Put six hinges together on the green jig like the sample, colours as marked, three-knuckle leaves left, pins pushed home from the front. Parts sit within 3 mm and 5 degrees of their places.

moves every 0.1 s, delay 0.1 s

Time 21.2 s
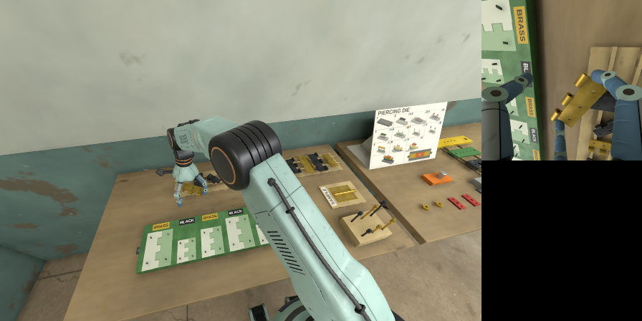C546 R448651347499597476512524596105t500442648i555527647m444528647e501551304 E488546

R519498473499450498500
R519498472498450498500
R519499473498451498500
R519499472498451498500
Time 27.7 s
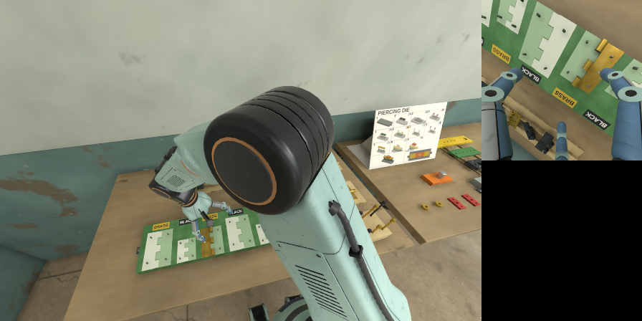C546 R471648328530595506407530481131t500427647i564537647m436537647e505532288 E488546

R485506559500500500500
R484506559
R484507560
R484508558
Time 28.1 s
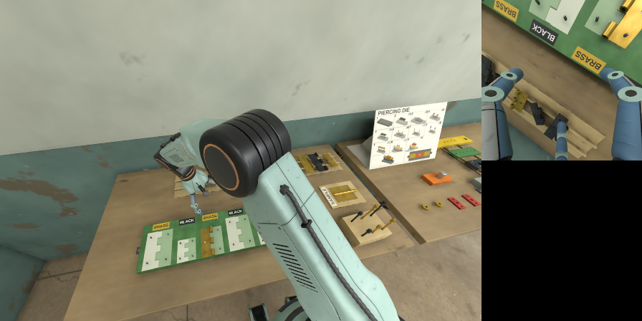C546 R465650353530595505407530481131t500427647i564537647m436537647e499548301 E488546

R486509553
R488508543
R491508534
R493507523
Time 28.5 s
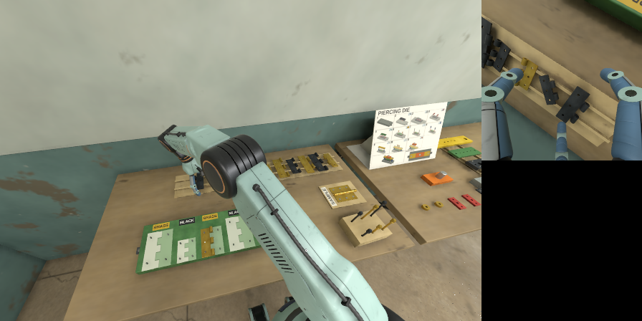C546 R459654374530595505407530481131t500427647i564537647m436537647e495569310 E488546

R496505513
R498502506
hold
hold
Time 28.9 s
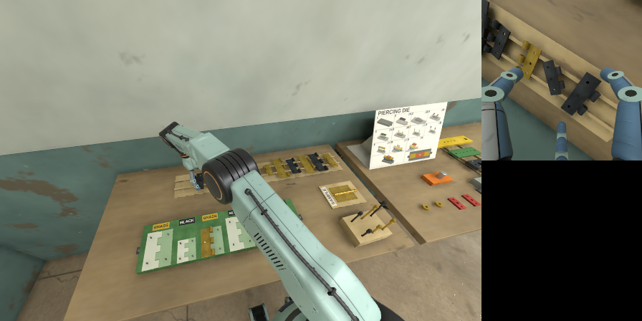C546 R458655379530595506407531481131t500427647i564537647m436537647e494575312 E488546

hold
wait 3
R496509500
R493517500
R495518500
